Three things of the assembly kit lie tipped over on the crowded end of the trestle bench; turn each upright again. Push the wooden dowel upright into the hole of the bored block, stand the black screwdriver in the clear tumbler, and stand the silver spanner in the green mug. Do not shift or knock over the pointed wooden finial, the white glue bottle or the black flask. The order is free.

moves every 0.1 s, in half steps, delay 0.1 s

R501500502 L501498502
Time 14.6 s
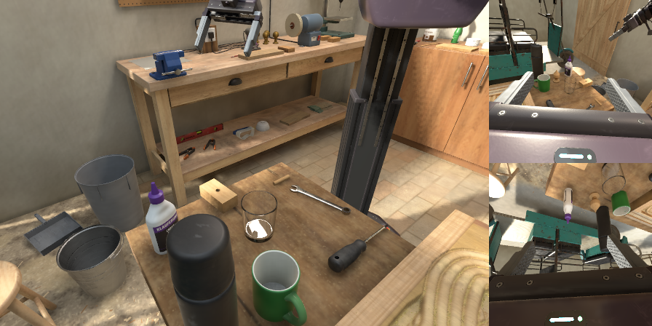C534 R487533409471574439593506463110e538437404 L617529365401510490489498599110e728528436

R499508503498502501500
R496520499496508501500e491504499
R492540496494514502500e480502504
R491564490492522502492e459496522
R499584490490526503500e446510515
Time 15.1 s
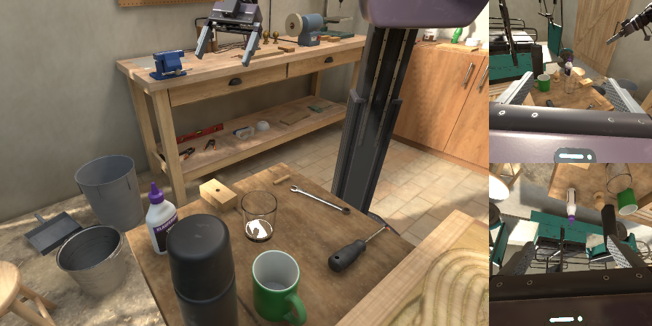C534 R486540408465572440589506455104e535438405 L618529365401510490489498599110e728528436

R512596492493528504486e455542491
R530596501496526501500
R549586508501522496500 L501500502
R554570512503516495483e485518499
R539542511501508497500
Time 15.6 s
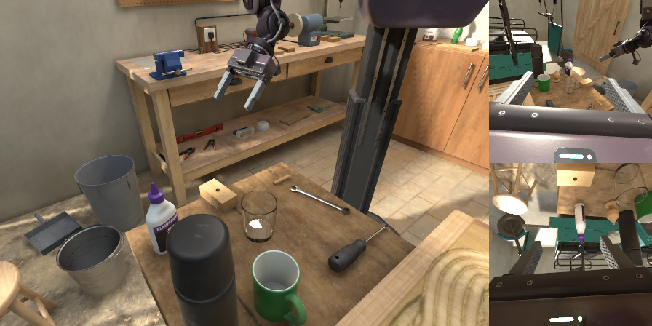C534 R493565407452570447577504436081e524448404 L617529365401510490489498599110e728528436

R522520510501504497500
R514514510501504497500e461488535
R513514508e446492547
R509514510502504499500e413498584
R511514507e382510630
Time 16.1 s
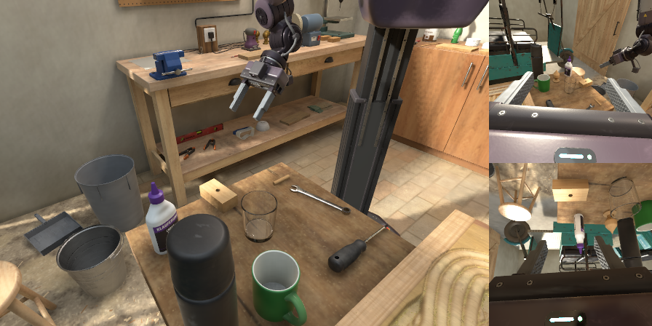C534 R499571408450571450574503433071e515448410 L617529365401510490489498599110e728528436

R516516505501502496500e394530634
R519518507501502496500e431536593
R519516507501502497500e458538559
R518516505e461542554
R518516503499504498482e462552565
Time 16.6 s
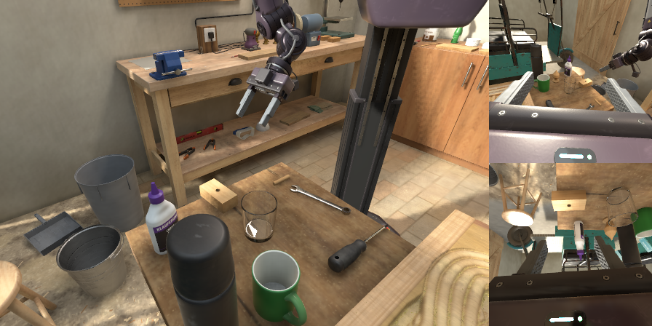C534 R503576409451573452572503431071e490458439 L617529365401510490489498599110e728528436

R518518505499504498500e459570582
R523522507501504497500e462596606
R522524510501504497500e473622628
R521522508499504498500e498638639
R522522510501504497500e521632626 L503500501
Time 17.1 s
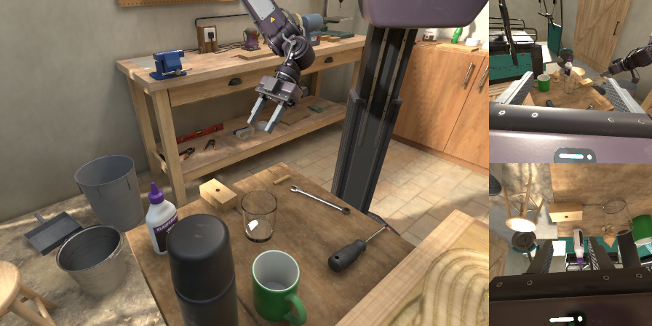C534 R509582410450574455569502427053e483485469 L617529365401510490489498599110e728528436

R523524507501504497500e535614592
R525524507502504499485e537600557
R538540507501506497500e553618540
R556562510503510495500
R565576513502510493493
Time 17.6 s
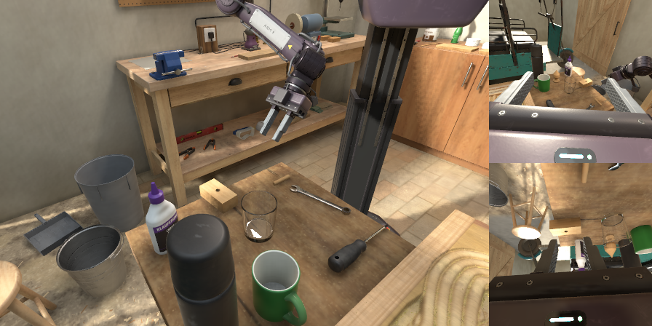C534 R518593412450577460564501423038e497518486 L617529365401510490489498599110e728528436

R562582512503508495500
R547580508503506497500
R532570502
R519556500
R509536501499500498500
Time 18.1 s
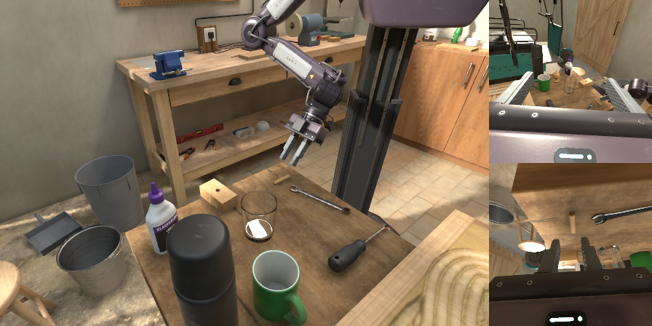C534 R530613413450579463560501420031e511535487 L618529365401510490489498599110e728528436

R505520503
hold
hold
hold
hold
hold
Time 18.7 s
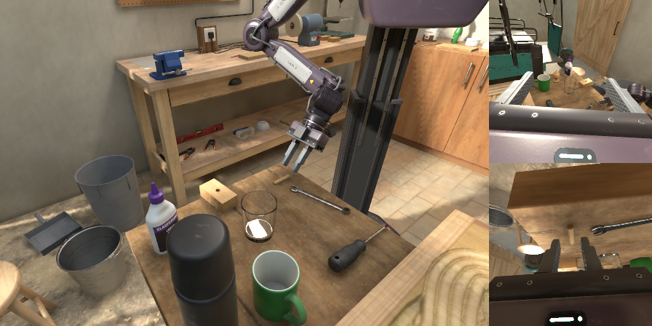C534 R530615413451579463560500420031e512536487 L618529365401510490489498599110e728528436

hold
hold
R499498504
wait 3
R497508499
R494518495
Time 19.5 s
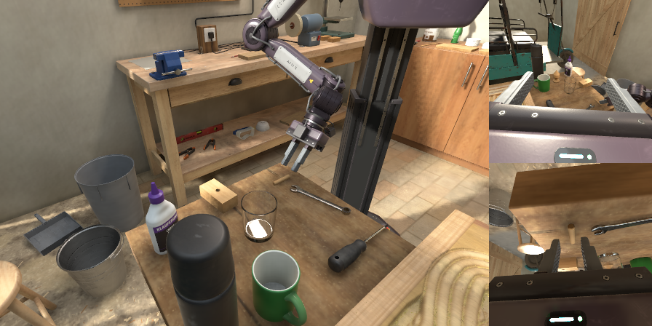C534 R530615413451579463560500420031e511535487 L618529365401510490489498599110e728528436

R491526492e509506501
R491530490e509508501
R494524494e502504493
R495514497e494500489
Re495500491
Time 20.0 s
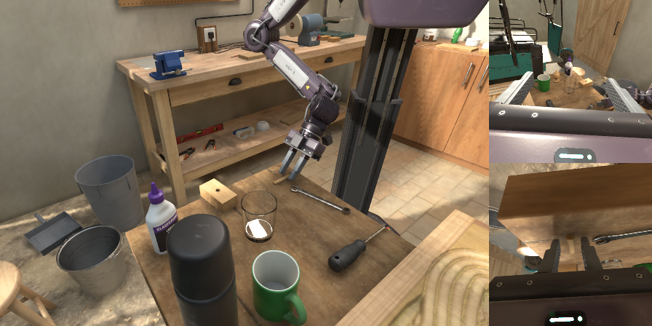C534 R528622411451579463560500420031e512537486 L618529365401510490489498599110e728528436

R499502503500500500500
hold
R501500502500500500469
hold
hold
hold
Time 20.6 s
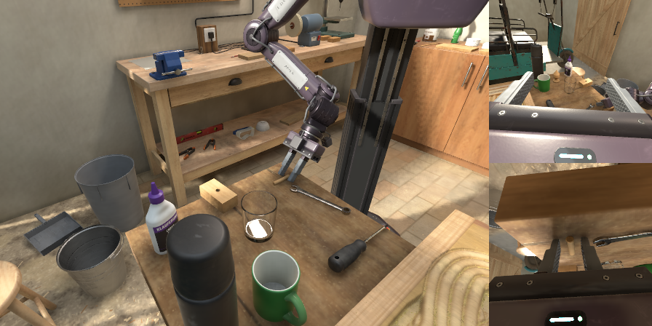C534 R528623411451579463560500420020e512537486 L618529365401510490489498599110e728528436

hold
hold
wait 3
Re515504514
Re524508524
R498496501e524506524
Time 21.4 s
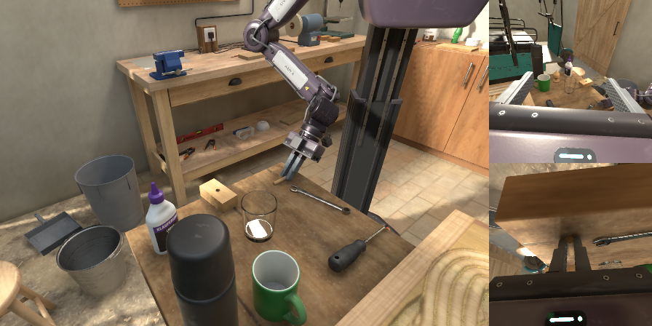C534 R528623411451579463560500420011e515537489 L618529365401510490489498599110e728528436

R496480499e513500521
R489462497501496502500e492488513
R477444495504484507500e461466502
R462434493510468512500e434438496
R448442494517446520500e408404489
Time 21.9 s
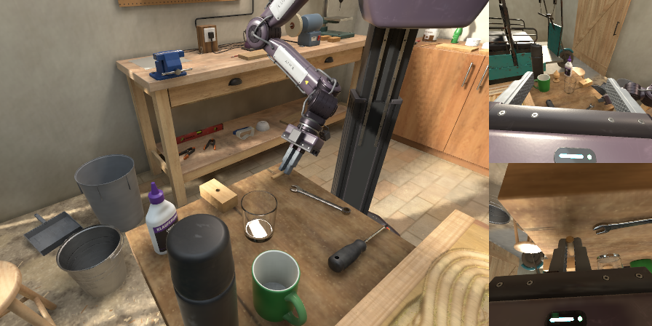C534 R524613410451578461567504426011e508530491 L618529365401510490489498599110e728528436

R439454494521432527500
R439460492522426529500
R441464492522424531500
R440468490522424531500
R438468488522424531500
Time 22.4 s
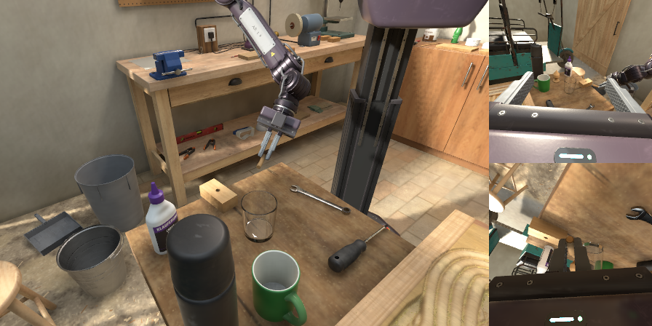C534 R508602408462576447592536485011e485492475 L617529365401510490489498599110e728528436

R437468486522422531500
R435470487524420530500
R434474485525420532500
R435478481523422533500
R438484476525422534500
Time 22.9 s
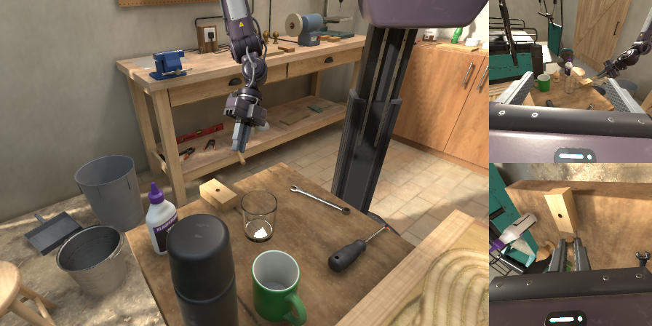C534 R490594403482580443561555557011e486463449 L617529365401510490489498599110e728528436

R438490469526422536500
R436496464526422536500e530480423
R433500460525422538500e547496389
R433506454525422538500e565520362
R438512450526422536500e579546360
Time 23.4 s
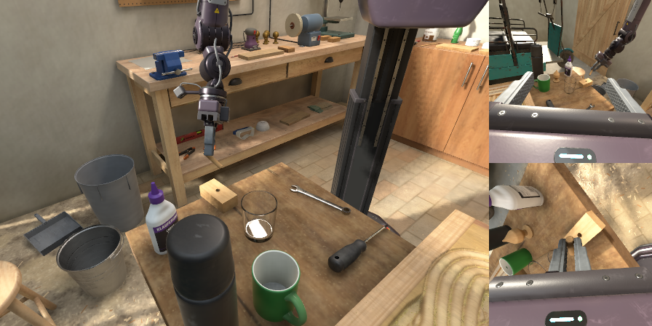C534 R472593394491589454484544588011e498459422 L617529365401510490489498599110e728528436

R442512449525426532500e581570378
R448512454522432529500e575582405
R462510466515448522500e554576439
R477506480509466514500e530552469
R487500493504484505500e515530487
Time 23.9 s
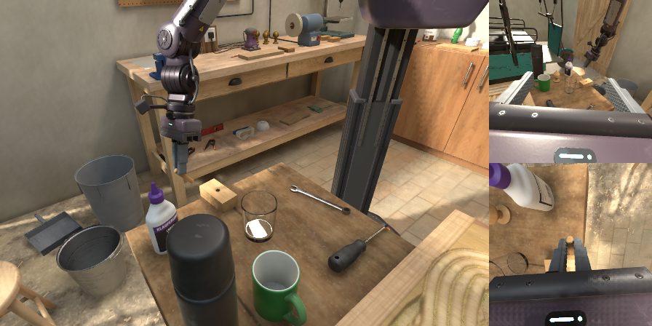C534 R458597381492594468427516567011e515477400 L617529365401510490489498599110e728528437

R496498499501496502500e503510497
hold
hold
hold
hold
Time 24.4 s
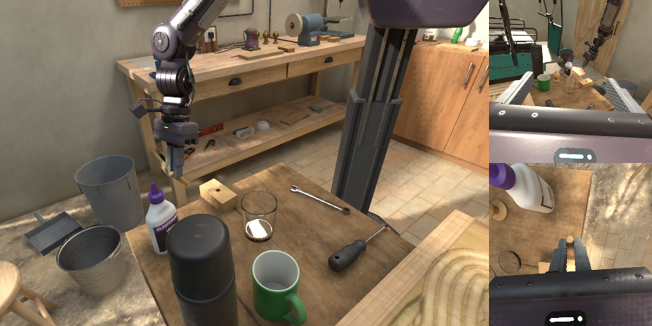C534 R457597380492595469424514564011e515478400 L617529365401510490489498599110e728528437

hold
R501496504
hold
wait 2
Re515518489
R501498502e535542476
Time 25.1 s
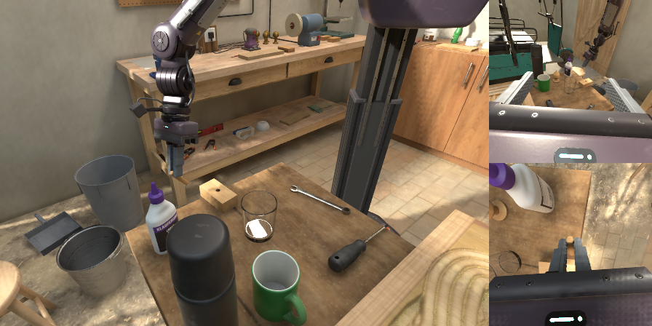C534 R457597381491594468424515564011e516479399 L617529365401510490489498599110e728528436

Re546560473
Re546572479
Re546574486
Re542574493
Re538576501
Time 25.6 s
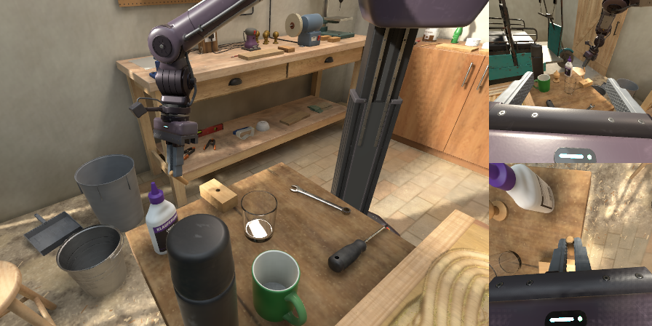C534 R457597381491595469424514564011e526493394 L617529365401510490489498599110e728528437

Re535578510
Re531578518
Re526576523
Re522574529
Re518570536
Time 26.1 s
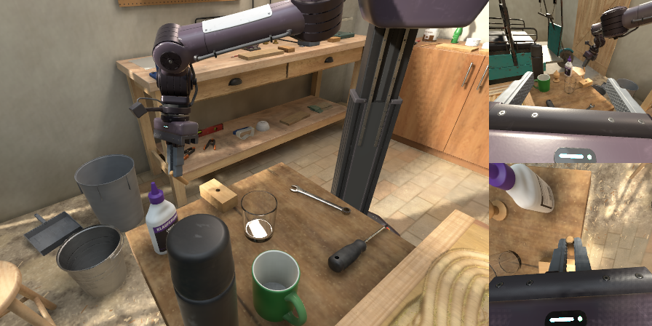C534 R457597381492595469424514564011e536519399 L617529365401510490489498599110e728528437

Re513566542
Re510564545
Re509560548
Re507556550
Re506550553
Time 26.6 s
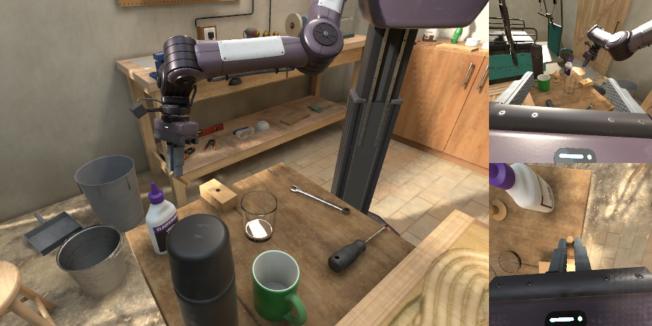C534 R457597380492595469424514564011e539536412 L617529365401510490489498599110e728528436

Re507544550
Re510536545
Re511530541
hold
hold
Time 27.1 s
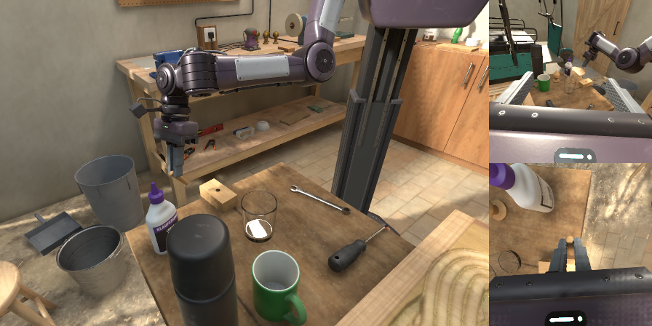C534 R457597381492595469424514563011e541545424 L617529365401510490489498599110e728528436

hold
hold
hold
Re502504506
R501498502e505512517
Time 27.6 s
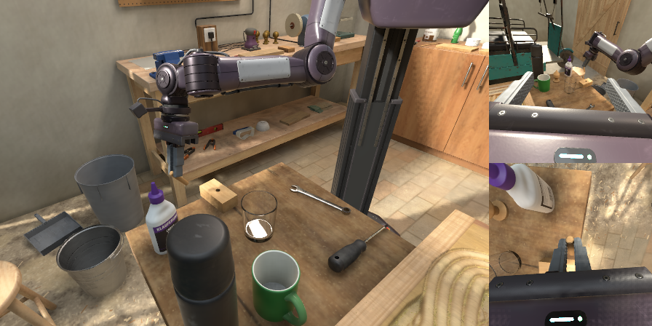C534 R457597380492595468424515564011e542546424 L617529365401510490489498599110e728528436

Re508516525
Re508514525
Re509512520
Re507510517
Re505508517
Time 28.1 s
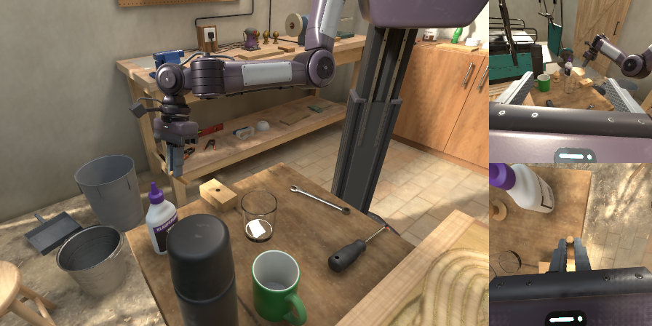C534 R457597380492595469424514564011e544549430 L617529365401510490489498599110e728528436

hold
Re502506514
hold
Re496506514
hold
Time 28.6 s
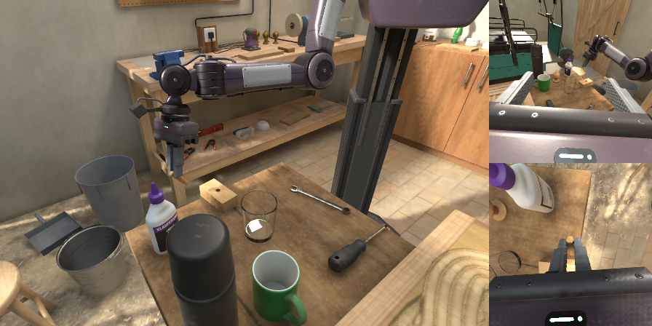C534 R457597380492595469424514564011e544551434 L617529365401510490489498599110e728528436

Re491502511
hold
R503500503498500501500e493502511
R513498502494498506500
R523498505488496514500
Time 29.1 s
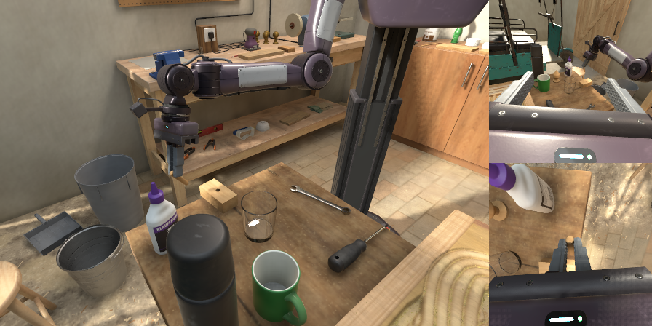C534 R457597380490594468424514564011e545552437 L617529365401510490489498599110e728528436

R540498508483494526500
R552498513480494538500
R557496515483496547500
R557494515488498554500
R555496516495502556500
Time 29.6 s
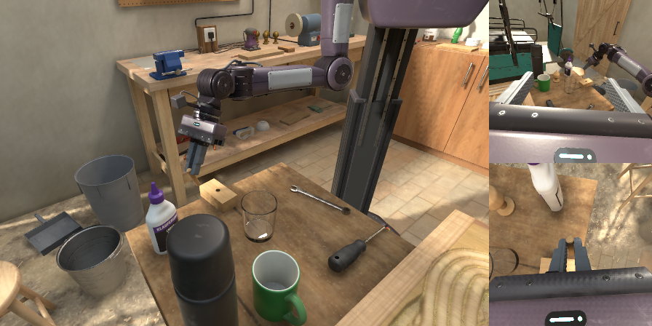C534 R470597383463581454419497559011e567557461 L618529365401510490489498599110e728528436

R552502517500504554500e517484633
R547516517504510547500e502484585
R538528515505514534500e508490533
R524528511502512520500e508498506
R513522507501508510500e499502498
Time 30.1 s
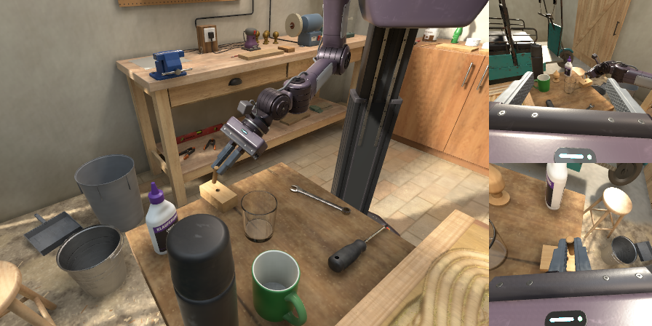C534 R483600387431559459432464564011e571554481 L618529365401510490489498599110e728528436

R503512503
hold
hold
hold
hold
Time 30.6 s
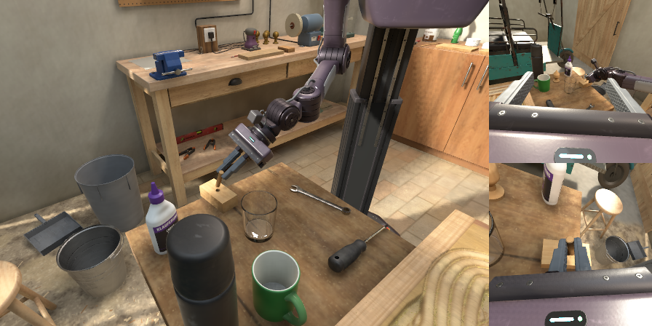C534 R483602387428557461435462566011e571554481 L618529365401510490489498599110e728528436

hold
R499500503
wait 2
R498502501
R499506498498500501500
R499510496
R499510496
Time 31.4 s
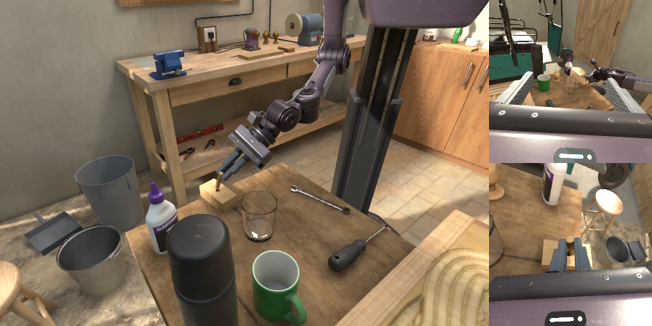C534 R483604387428557461435463566011e571554480 L618529365401510490489498599110e728528436

R499508498
R502504499
hold
R502500499497502499500
R500500500496500495500
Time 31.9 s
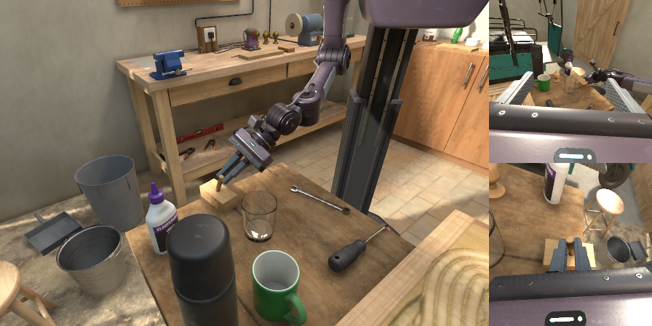C534 R484605386428557461435463566011e571554479 L618529365401510490489498599110e728528436

R499500504491498490500
R496500508485496486500
R494502508483494485500
R494502508484490482500
R494504508486484483500
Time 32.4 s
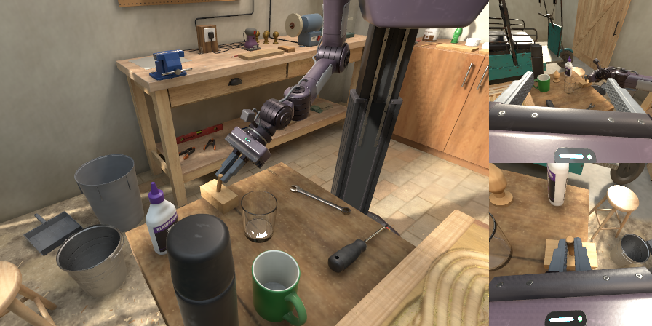C534 R483605387436559451429478567011e570553483 L618529365401510490489498599110e728528436

R494504506489480487500
R495504506493476490500
R497504505495472491500
R497504503498472492500
R497504503498474492500
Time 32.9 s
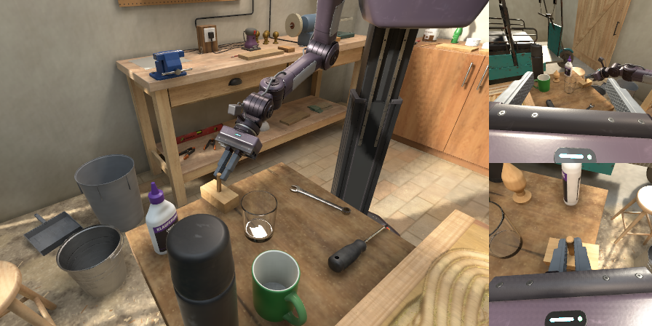C534 R482605388455561434414492551011e563551491 L618529365401510490489498599110e728528436

R495504504495474491500
R495504504494478489500
R495502504498486492500
hold
hold
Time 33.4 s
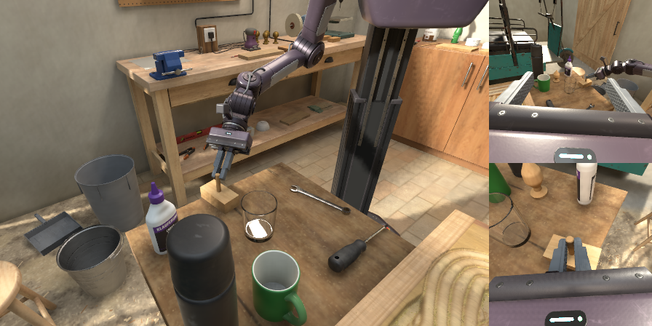C534 R481606388473561425406501534011e551550494 L617529365401510490489498599110e728528436

R501500502
hold
R501506504
R501510504
R501516504
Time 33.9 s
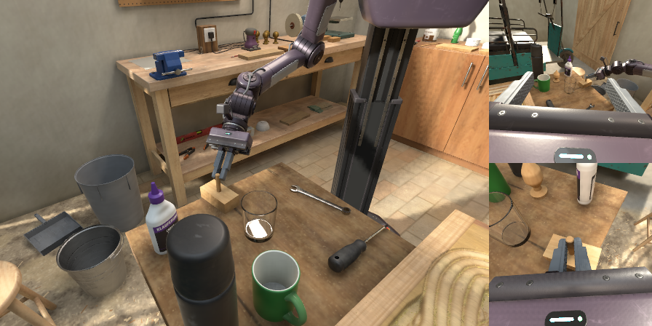C534 R481606388472561425406500535011e552550494 L618529365401510490489498599110e728528436

R502520506
R502522506
R501520504
R501516504
hold
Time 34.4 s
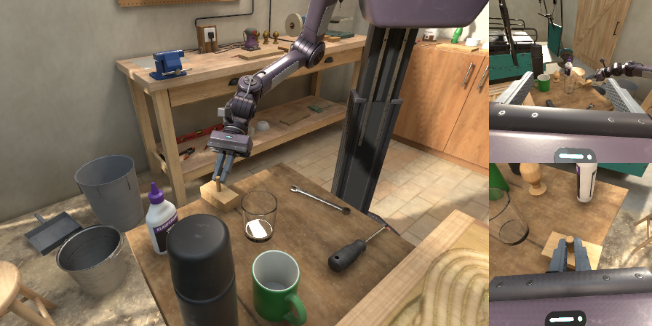C534 R482608388472560425406500535011e552550494 L618529365401510490489498599110e728528436

hold
R501522504
R501524502
R500520500
R501520502
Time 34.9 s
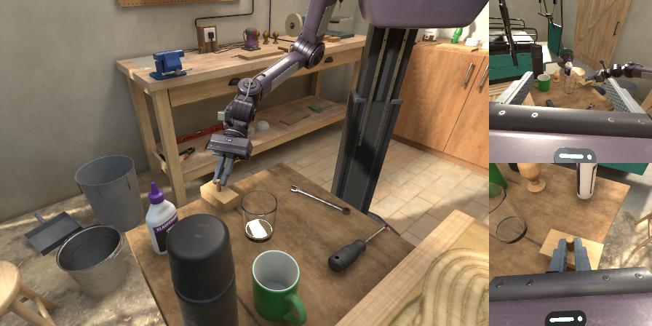C534 R481611388472560425406500535011e552550493 L618529365401510490489498599110e728528436

R501522502
hold
hold
R501512502
R499504503505500496526
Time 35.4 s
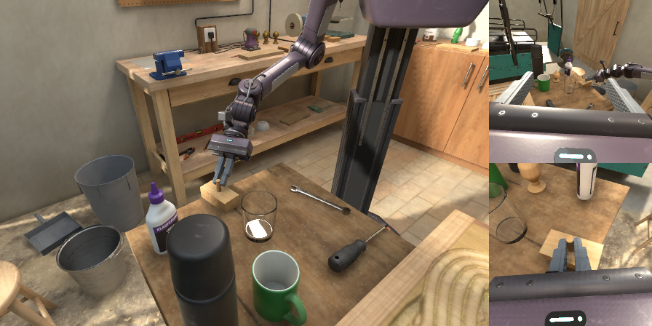C534 R481611388472559425406500535011e552550493 L618529365401510490489498599110e728528436

R499502503
hold
hold
hold
R500498500
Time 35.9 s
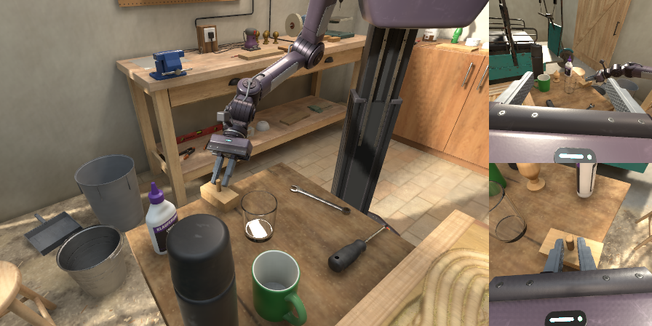C534 R481611389473561426406500535027e551550493 L618529365401510490489498599110e728528436

hold
hold
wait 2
R504486511
R509470522501500502500
R514456531502492508500
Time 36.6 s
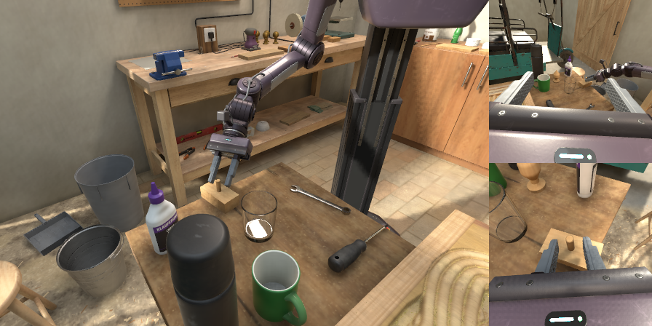C534 R482609390473561426406500535037e553549496 L617529365401510490489498599110e728528436

R518448530506482513500
R520462510512462525500
R519484488516444539500
R519502475517434547500
R520510471516430550500
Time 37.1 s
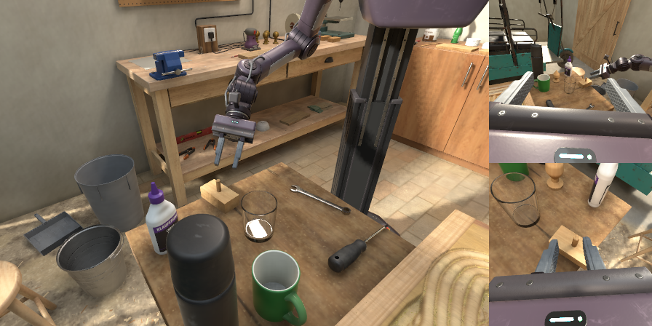C534 R487600393481563425402479508037e546544503 L618529365401510490489498599110e728528436

R523508472514428550500
R524506476510426551500
R527508479508424552500
R528508483506424553500
R531508486502424552500e436470478
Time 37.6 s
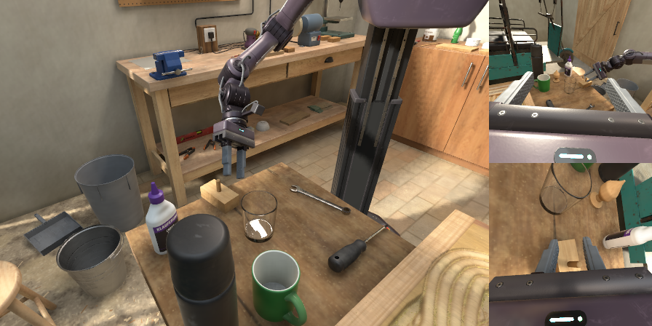C534 R494603384503568427448439440037e520534500 L617529365401510490489498599110e728528436

R534508489499424551500
R538506494497424549500
R540508500497422549500
R544508505494422548500
R545506509490420547500
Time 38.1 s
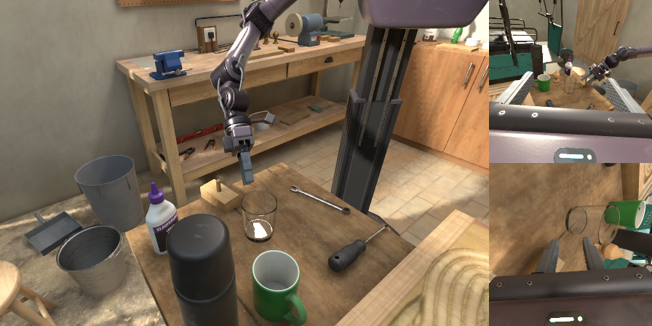C534 R503606382520573435531432433037e505524494 L617529365401510490489498599110e728528436

R548508514487420546500
R552508517487420544500
R555506520484420543500e471470474
R558506526482418541500
R560508529479418540500
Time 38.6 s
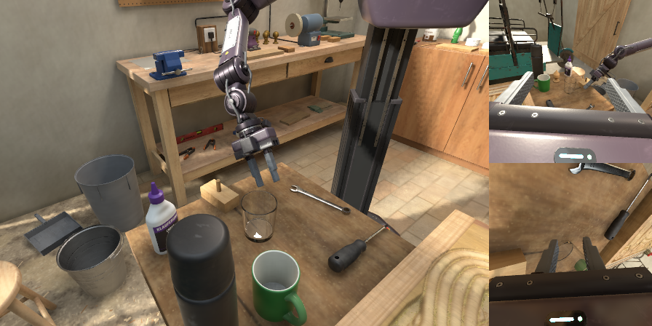C534 R517608386534577447588454490037e495514487 L617529365401510490489498599110e728528436

R560508531479418538500
R561508533478418536500
R560508531477420534500
R558516526479432528500
R548524514483448518500
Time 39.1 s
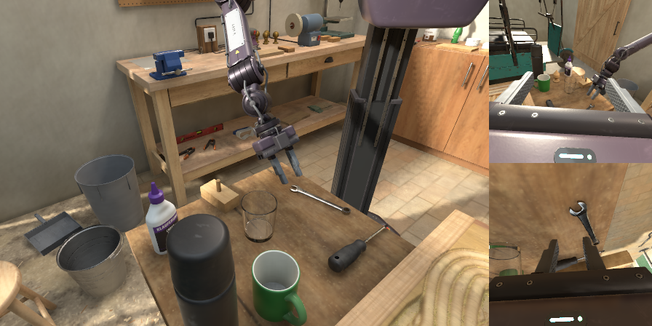C534 R533611394543581460577491563037e490509480 L617529365401510490489498599110e728528436

R535524504490470509500
R520520498497488505500
R510510499
hold
R501500502
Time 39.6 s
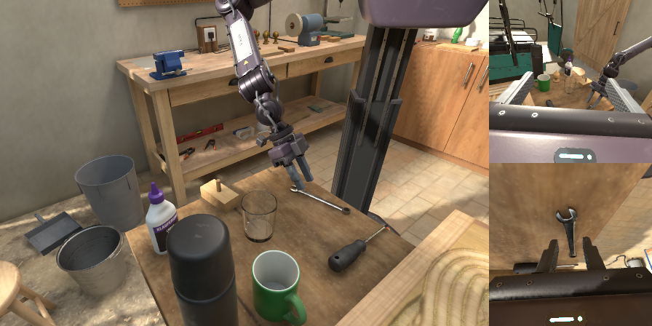C534 R540616395544582464563500577037e492515479 L617529365401510490489498599110e728528436

hold
hold
R504504499
R507512496
R512520492
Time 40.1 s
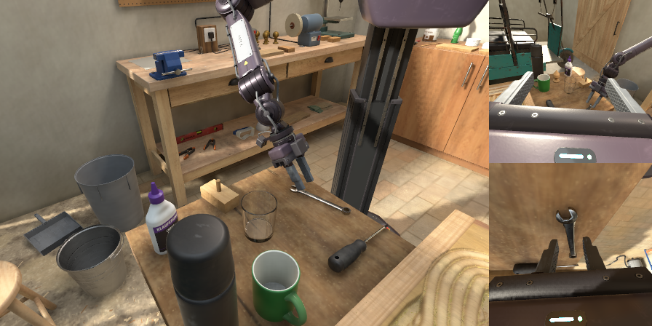C534 R541618394544582464563500577037e493517478 L617529365401510490489498599110e728528436

R513524489
R511520494
R506512498
hold
hold
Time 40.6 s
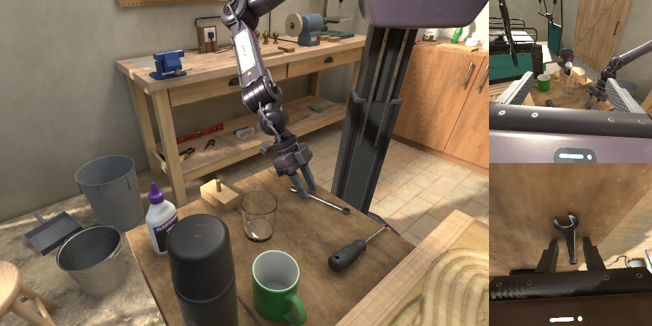C534 R543623392544582464564500577037e496522477 L617529365401510490489498599110e728528436

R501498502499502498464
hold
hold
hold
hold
